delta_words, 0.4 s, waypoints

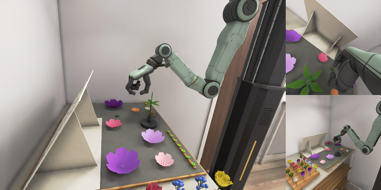R -7 227 698, 1 100 0, -97 1 -26, 10, tips 22 36 129, 24 77 131, 8 53 89, -14 49 79. Base. Camera 391, 3 31 95, 100 -9 0

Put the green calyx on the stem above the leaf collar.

R left 111 down 116 away 32 tipaway 0 close 1t500500500i500500500m500500500r500500500
